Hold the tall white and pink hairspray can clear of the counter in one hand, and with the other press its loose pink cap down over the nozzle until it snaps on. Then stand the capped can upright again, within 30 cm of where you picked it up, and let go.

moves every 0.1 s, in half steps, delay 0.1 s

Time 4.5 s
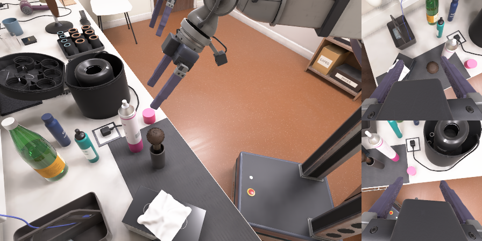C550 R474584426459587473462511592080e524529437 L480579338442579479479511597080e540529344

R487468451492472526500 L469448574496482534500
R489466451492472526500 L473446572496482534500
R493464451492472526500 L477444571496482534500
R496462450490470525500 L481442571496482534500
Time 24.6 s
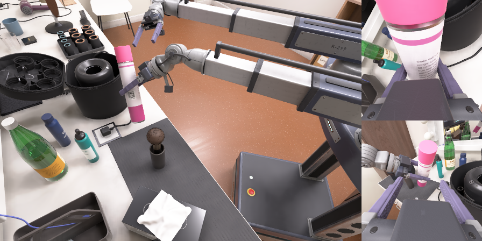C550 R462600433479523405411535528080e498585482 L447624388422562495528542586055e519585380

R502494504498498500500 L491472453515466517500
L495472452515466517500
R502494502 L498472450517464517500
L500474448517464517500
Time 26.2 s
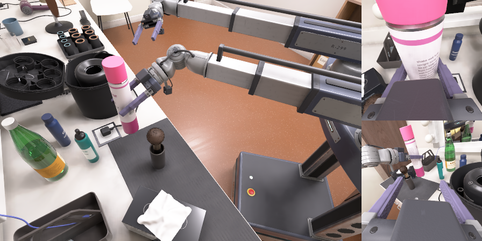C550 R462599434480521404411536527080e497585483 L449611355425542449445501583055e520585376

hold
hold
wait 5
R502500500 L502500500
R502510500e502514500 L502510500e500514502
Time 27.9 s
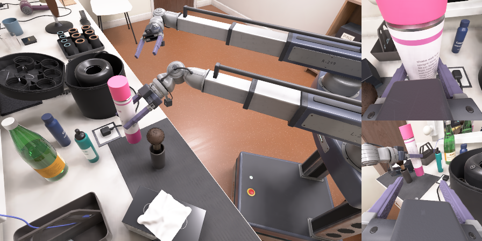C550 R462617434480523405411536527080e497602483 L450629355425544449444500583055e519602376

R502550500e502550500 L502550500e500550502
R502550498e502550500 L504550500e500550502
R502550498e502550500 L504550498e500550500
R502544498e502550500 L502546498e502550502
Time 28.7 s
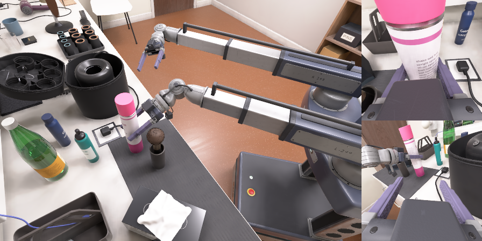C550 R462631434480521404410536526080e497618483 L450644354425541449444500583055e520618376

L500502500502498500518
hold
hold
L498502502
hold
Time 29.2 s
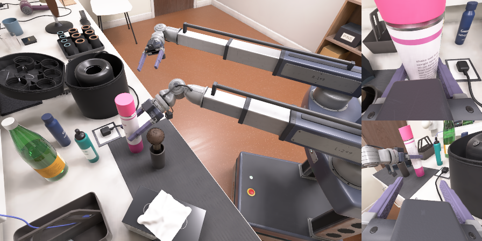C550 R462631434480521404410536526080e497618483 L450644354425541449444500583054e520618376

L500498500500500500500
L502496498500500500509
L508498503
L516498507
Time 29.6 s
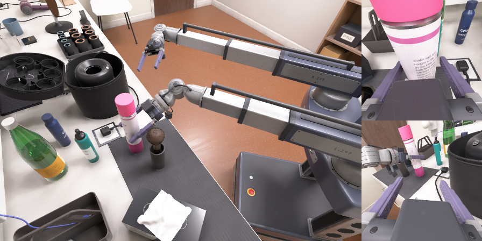C550 R462631434480521404410536526080e497618483 L450644355425542449444500583080e520618377

L531498520
L546496529
L561496540
L571496547
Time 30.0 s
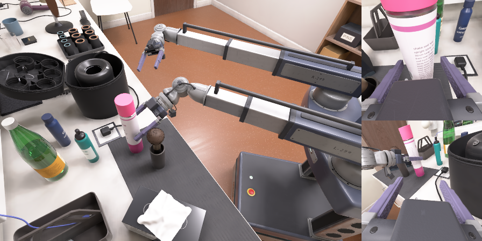C550 R462631434480521404410536526080e497618483 L455644358425542449444500583080e524618379

L573498547
L567498545
L550498534
L533498522
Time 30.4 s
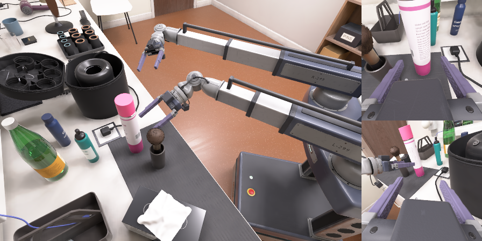C550 R462631434480521404410536526080e497618483 L469644368425542449444500583080e538618388

L517498509
hold
hold
hold
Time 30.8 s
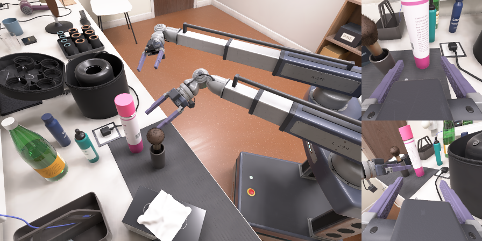C550 R462631434480521404410536526080e497618483 L472644370425542449444500583080e540618389

hold
hold
hold
hold
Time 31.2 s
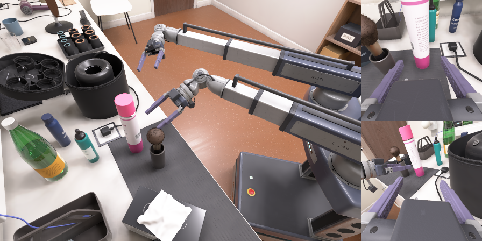C550 R462631434480521404410536526080e497618483 L472644370425542449444500583080e540618389

hold
hold
hold
hold
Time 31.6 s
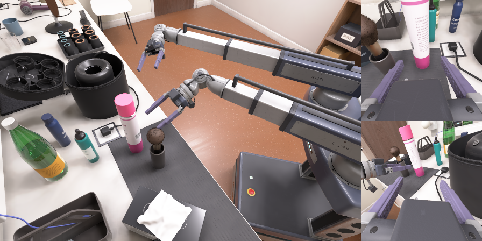C550 R462631434480521404410536526080e497618483 L472644370425542449444500583080e540618389

done
